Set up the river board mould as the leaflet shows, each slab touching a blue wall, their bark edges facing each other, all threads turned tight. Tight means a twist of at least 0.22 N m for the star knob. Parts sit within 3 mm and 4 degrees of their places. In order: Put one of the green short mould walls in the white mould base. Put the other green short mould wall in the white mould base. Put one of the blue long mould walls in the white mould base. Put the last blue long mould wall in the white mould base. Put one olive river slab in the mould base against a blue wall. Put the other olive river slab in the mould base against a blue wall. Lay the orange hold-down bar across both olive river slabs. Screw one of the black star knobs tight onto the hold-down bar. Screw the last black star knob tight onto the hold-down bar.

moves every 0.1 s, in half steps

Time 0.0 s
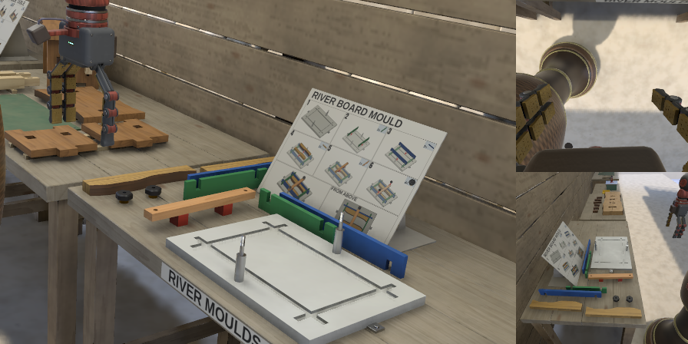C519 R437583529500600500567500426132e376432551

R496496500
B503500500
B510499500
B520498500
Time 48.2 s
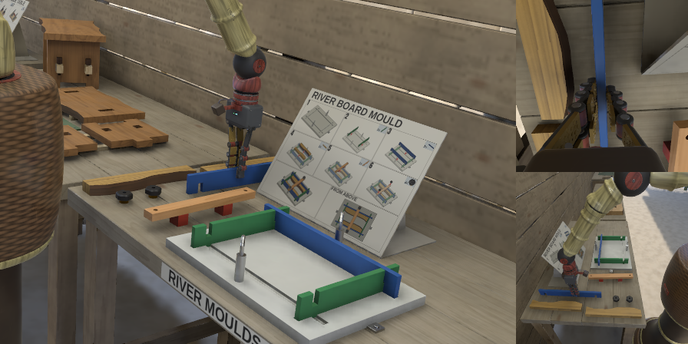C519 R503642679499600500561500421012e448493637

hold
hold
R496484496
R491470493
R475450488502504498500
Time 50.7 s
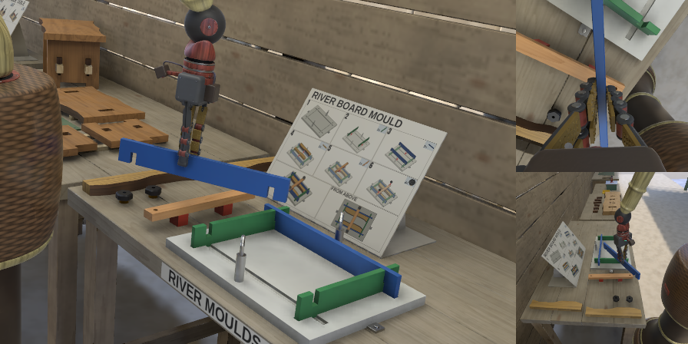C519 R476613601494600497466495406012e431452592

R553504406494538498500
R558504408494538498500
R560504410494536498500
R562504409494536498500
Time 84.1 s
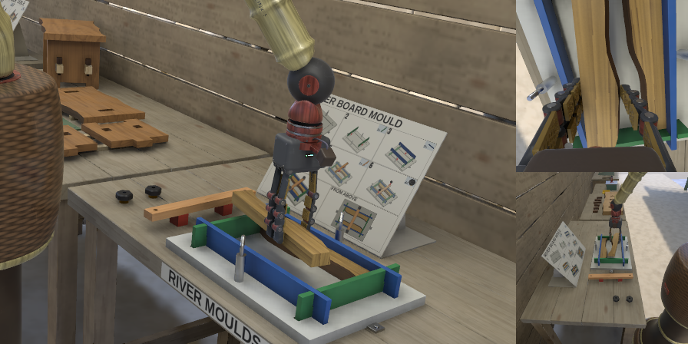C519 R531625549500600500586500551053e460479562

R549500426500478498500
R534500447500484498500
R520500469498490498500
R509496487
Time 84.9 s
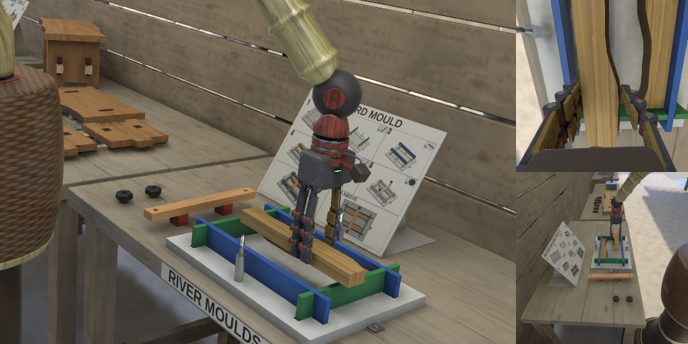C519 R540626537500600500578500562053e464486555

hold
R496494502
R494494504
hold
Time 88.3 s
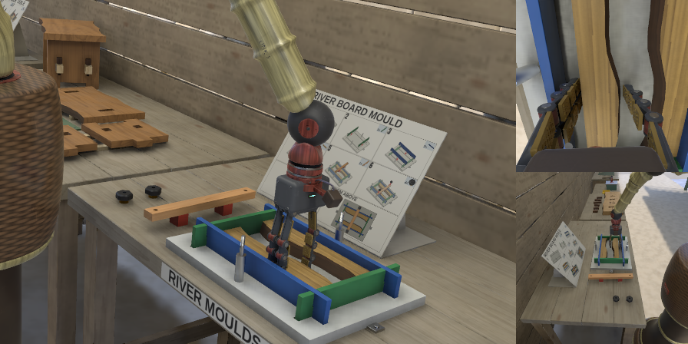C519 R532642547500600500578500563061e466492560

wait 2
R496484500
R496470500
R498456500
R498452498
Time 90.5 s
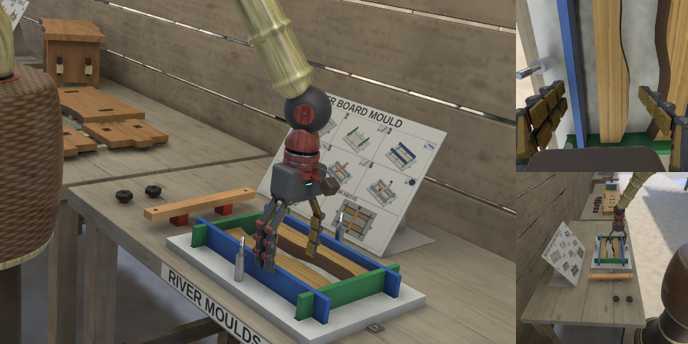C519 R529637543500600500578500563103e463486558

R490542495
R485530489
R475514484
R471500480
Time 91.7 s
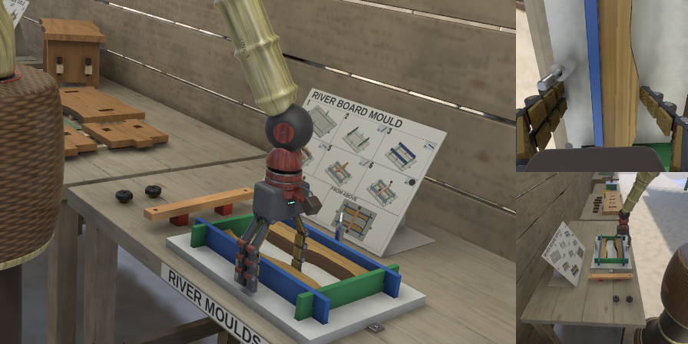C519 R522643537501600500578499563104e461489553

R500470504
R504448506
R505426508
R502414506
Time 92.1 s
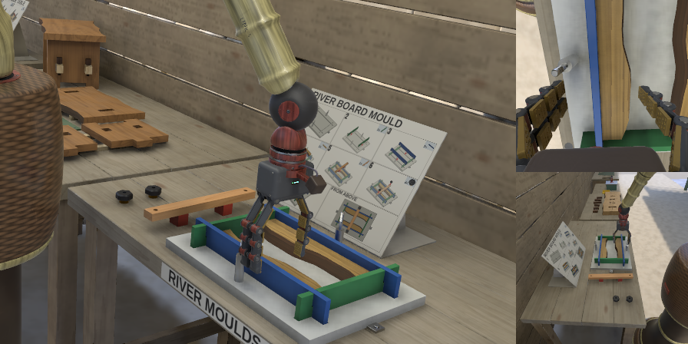C519 R523631538501600500578499563103e459482555

R496410506500504500500
R489412511500508502500
R478422526500516502500
R469436538500524502460
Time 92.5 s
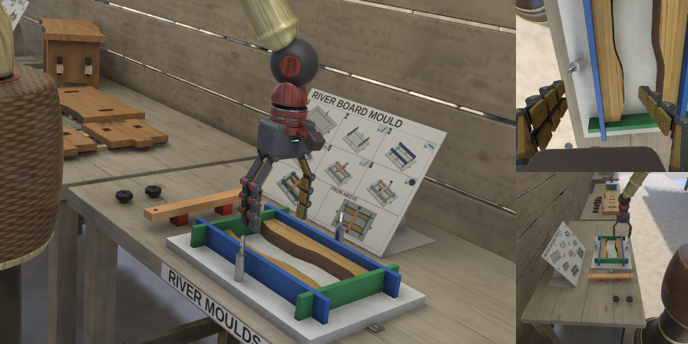C519 R520615542501600499583500556103e452469558

R459460549500530500460
R456480555502534500460
R452496558502536502500
R454506555502536502500
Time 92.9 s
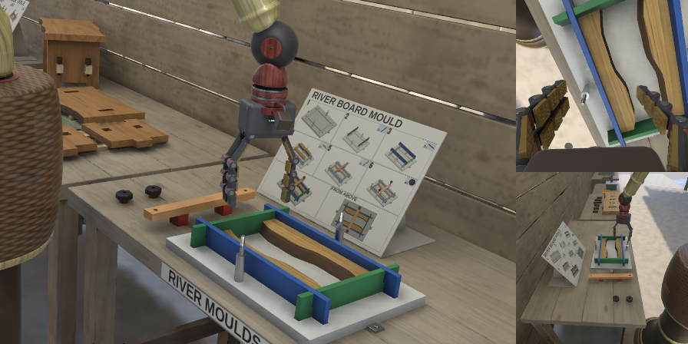C519 R511612554501600500594500533095e446461565

R454510555500536500460
R452510558500536500460
R450510558502536500466
R452510558502536500500
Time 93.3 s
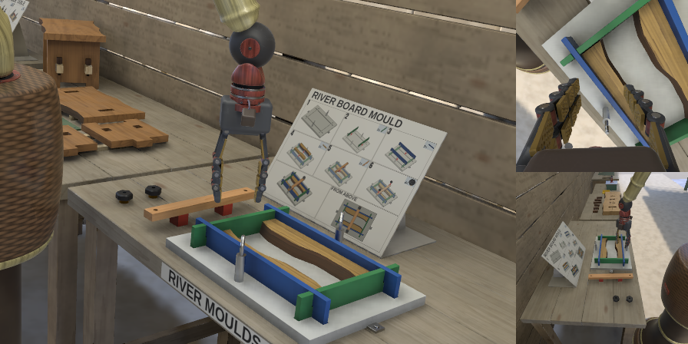C519 R502615566501600500600499506060e443459571

R452512558500536502500
R454512557500536502500
R454512555502536500500
R454510555502536500500
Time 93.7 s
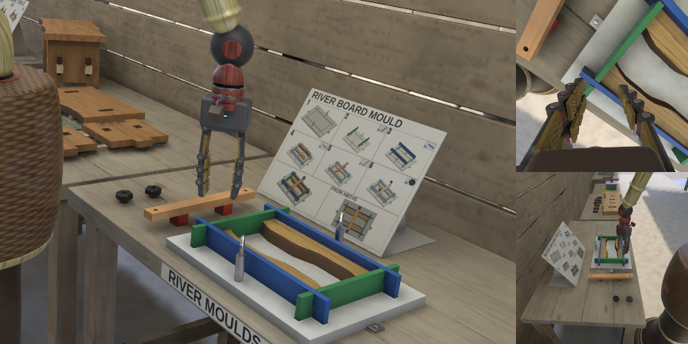C519 R493618578501600500598499480048e441458578

R452510556500536500500
R452510558500536500500
R452512558502536500500
R452512558502536500500
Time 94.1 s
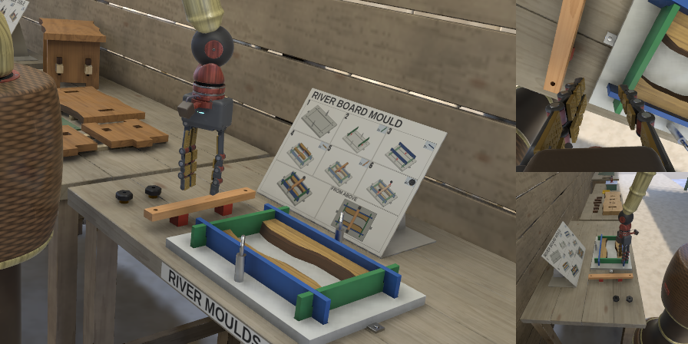C519 R483621591500600499589499454048e439458585

R452512556502536502500
R454510555502536502500
R456510553500534500500
R457510549500532500500
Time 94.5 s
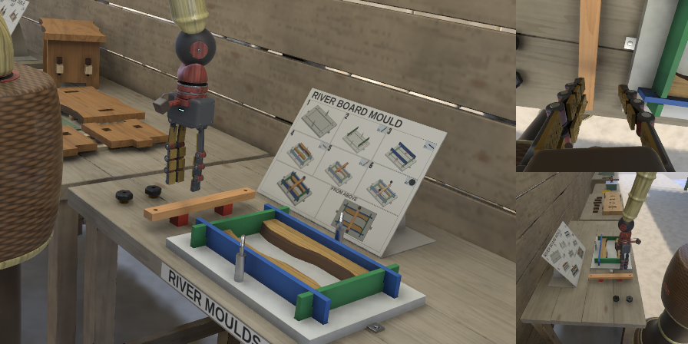C519 R474624603500600499574499433048e436458593

R465506539502526500500
R478502526502516500500
R489500511502508500500
hold
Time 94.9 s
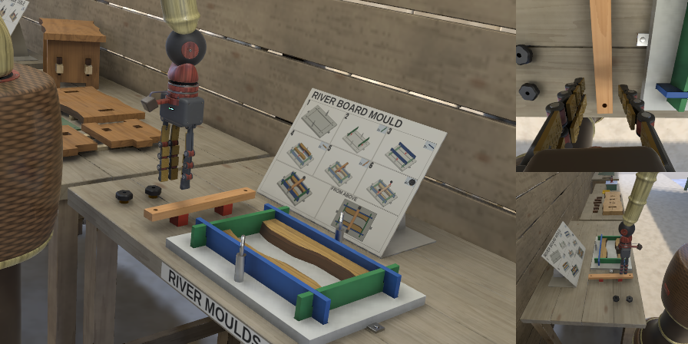C519 R470625608500600500567500425048e435459598

hold
hold
hold
R498496500
R502500502
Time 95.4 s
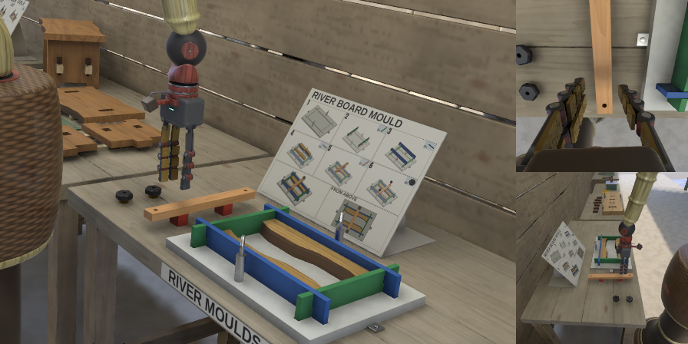C519 R470625608500600500567500425048e435459597

R507508508
R515520513
R521532519
R521540519
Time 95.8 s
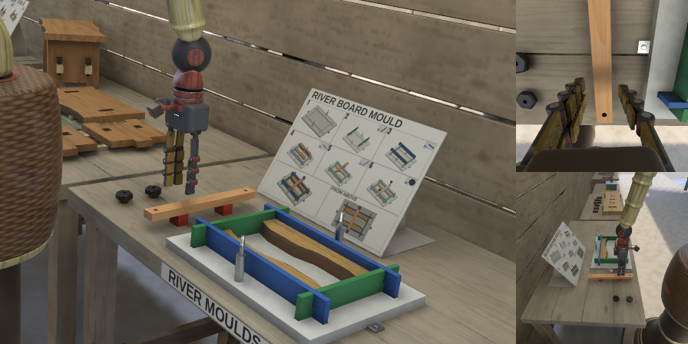C519 R474630610500600500567500425048e439463600

R515540515500500500500
R509536507
R502532502
R498526500500500500485
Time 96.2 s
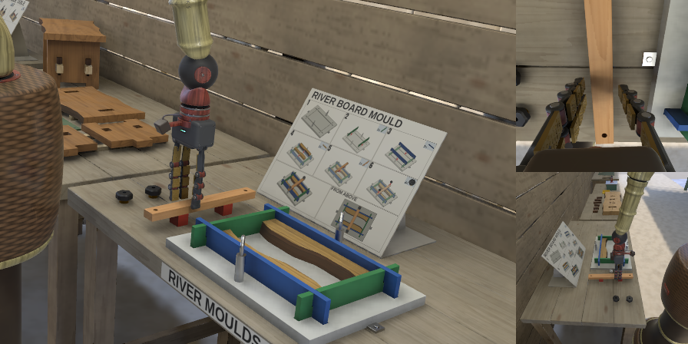C519 R477638612499600500567500425048e444471602

R498518500
R496510500
hold
hold
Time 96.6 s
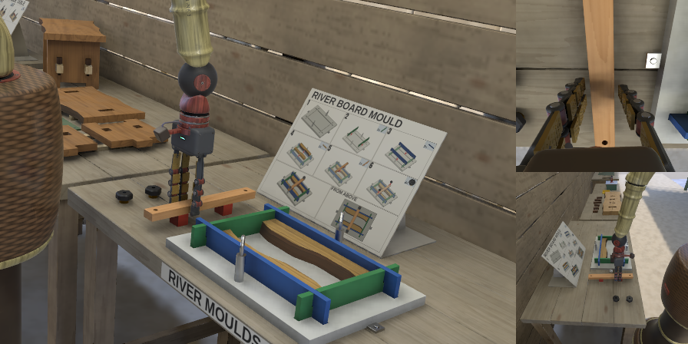C519 R477642612499600500567500425048e446474603

R498496498
R498498498500500500480
hold
hold
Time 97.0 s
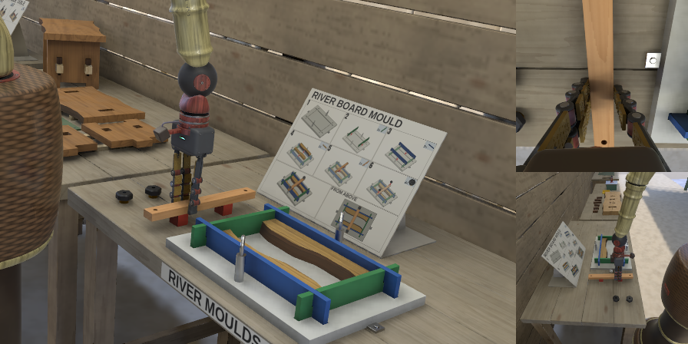C519 R477642612499600500567500425032e446474603

hold
hold
hold
hold
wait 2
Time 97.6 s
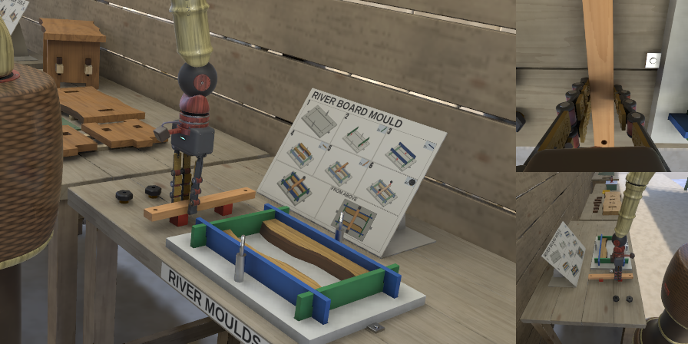C519 R477642612499600500567500425031e446474603

R498484500
R500470500
R502444500
R500426496
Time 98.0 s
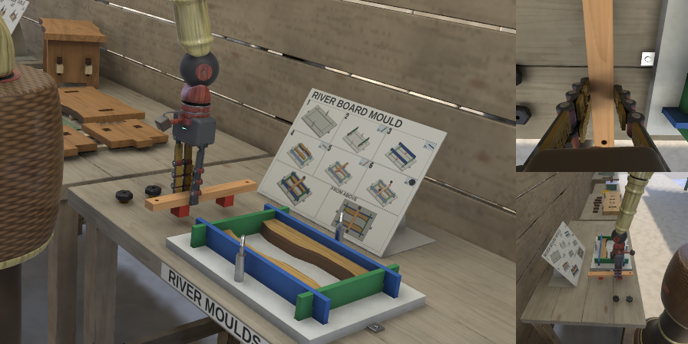C519 R477634612499600500567500425031e443469602

R509416487
R516416475
R531428458
R546442445500502500500
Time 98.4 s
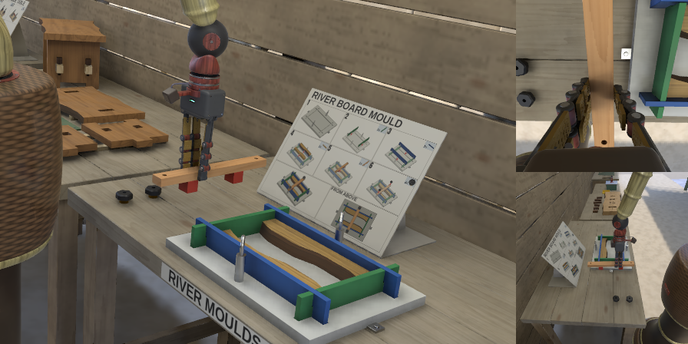C519 R482618605499600500567501425031e436457595

R557458430
R563468423
R562476419498502500500
R562476419
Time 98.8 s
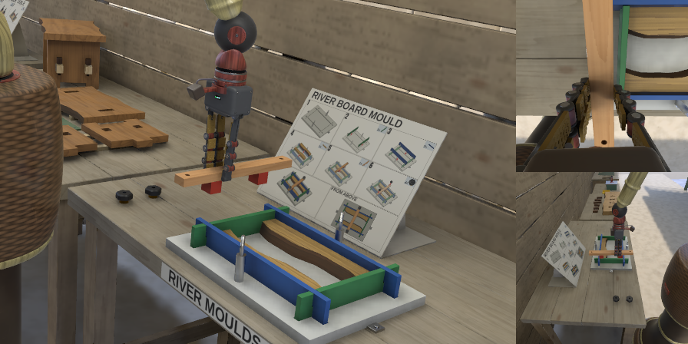C519 R495612589498600500565501424031e439455585

R562476419498502498500
R562476419
R562478419500502498500
R562478419
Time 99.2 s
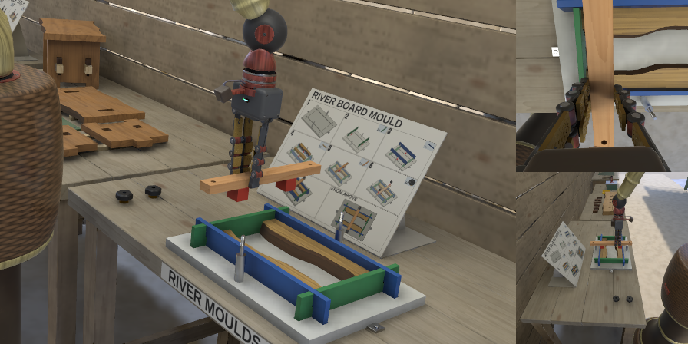C519 R509608571498600501565501424031e443457576

R560480419498502498500
R559486424498502498500
R551502434
R542520447498502498500
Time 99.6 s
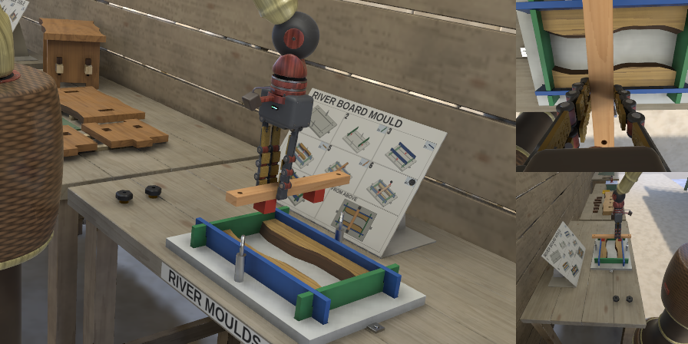C519 R521608556498600500564501423031e449462567

R526536466
R513542483
R502536494500500498500
R496522498
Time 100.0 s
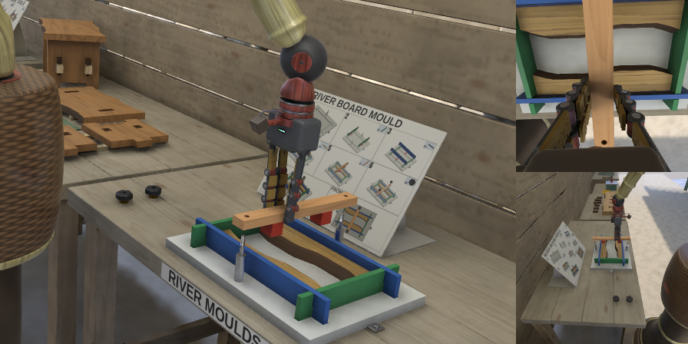C519 R524616552498600499563501422031e455469564

R496508500
hold
hold
hold
R496498500
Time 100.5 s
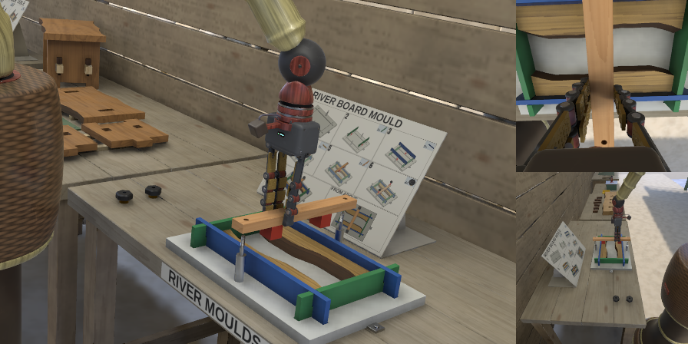C519 R524617552499600499563500422031e455470564

R496502498502502498500
R494504498
R496504500
R496506502
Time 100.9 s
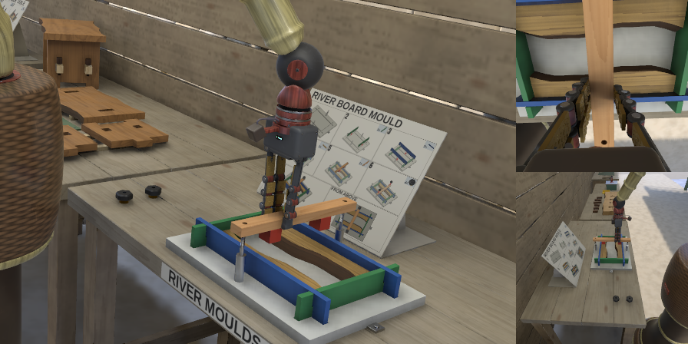C519 R523619552499600500562500422031e455471564

R498506502
R496506500
R496506500
R496506500
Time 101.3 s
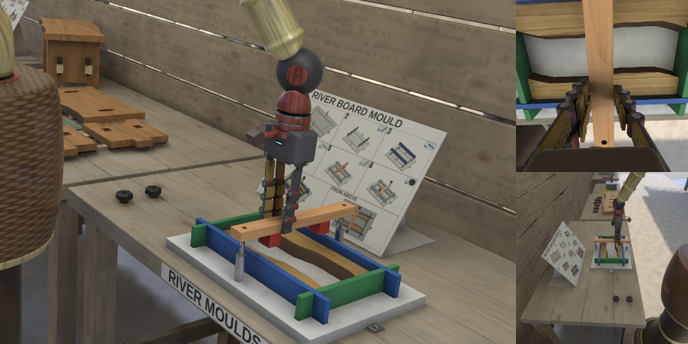C519 R523622552499600500562501422031e456473564

R496504500
hold
Re500516500
R498496500
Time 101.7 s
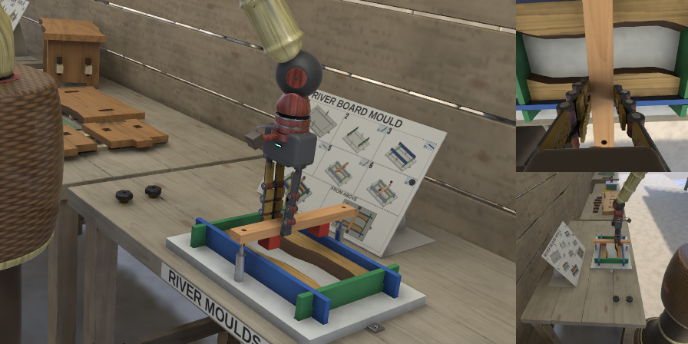C519 R523622552499600500562501422031e456474564

hold
hold
R498498500
R498502498
R496504500498500500500
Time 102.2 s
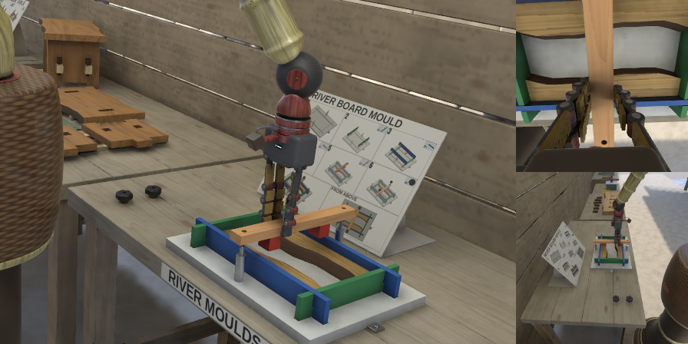C519 R524623552499600500562501422031e457475564

R496506500
R496506500
R496506500
R498502500
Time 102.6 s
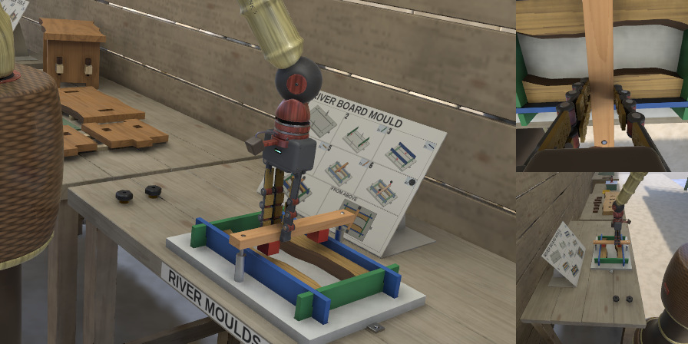C519 R523625552499600499562500422031e457476564

R500498502
R498496502
R494496502
R494496500
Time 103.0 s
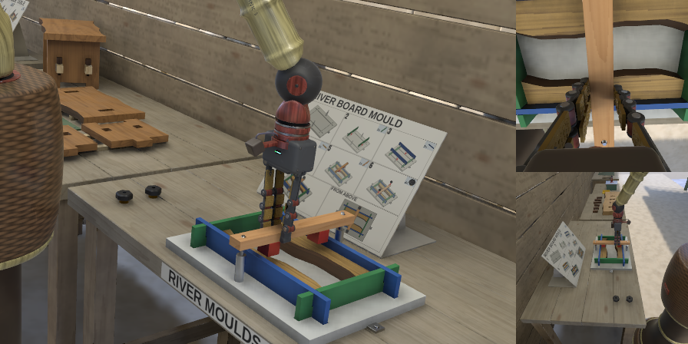C519 R524626552499600499562500422031e458476564

R494496496
R496498496502500500500
R498498496
R500496498
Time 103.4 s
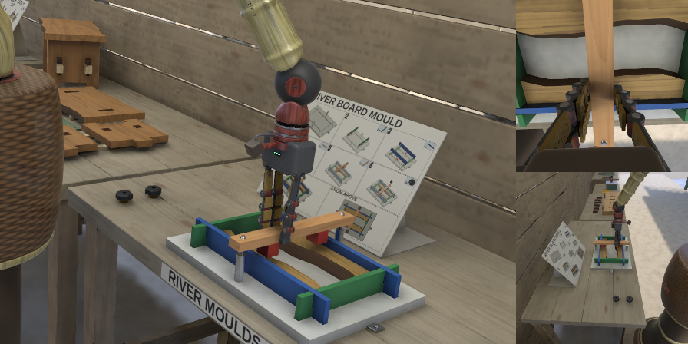C519 R523626552499600500563500422031e458477563

R500496500
R500496502
R500496504
R498500502
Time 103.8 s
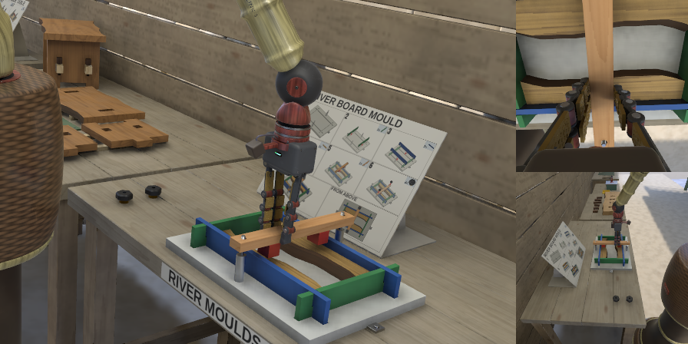C519 R524626552499600500563500422031e458477564

R496504500
R496506500
R496504500
R496504500
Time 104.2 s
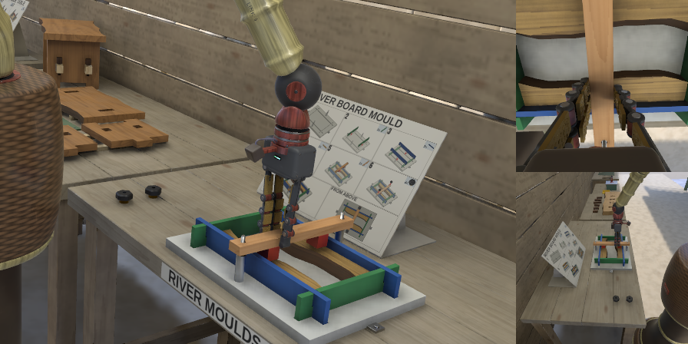C519 R524628552499600500563500422031e459478564

R496504500
R496504500
R498504500
hold
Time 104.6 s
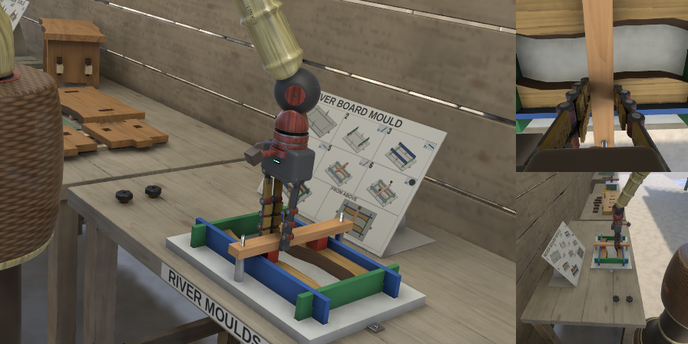C519 R524630552499600500563500422031e459479563

hold
R496496500
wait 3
R498496500500500500512
hold
hold
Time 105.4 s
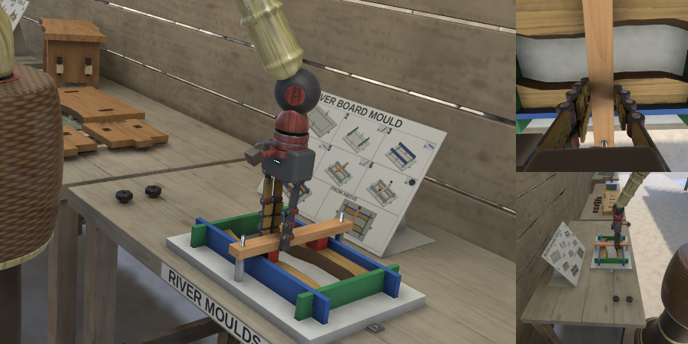C519 R524630552499600500563500422032e459479563

hold
hold
hold
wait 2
R496486500
